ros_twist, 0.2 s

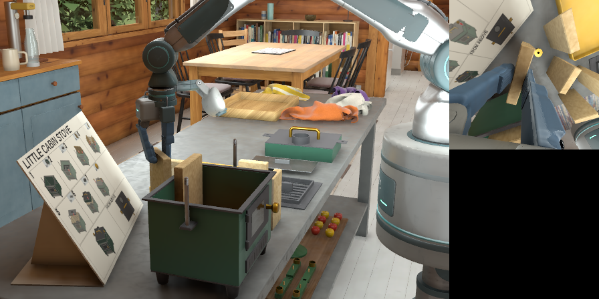R 698 5 177, 1 0 -100, -88 -47 -1, 19. Base. Camera 480 1291 590, 5 -96 -29, -100 -5 0

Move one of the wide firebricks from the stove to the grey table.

twist: {linear: {x: -0.002, y: -0.002, z: -0.161}, angular: {x: 0.00, y: 0.00, z: 0.00}}
gripper: {position: 0.000}
cmd_vel: {linear: {x: 0.000, y: 0.000}, angular: {z: 0.00}}
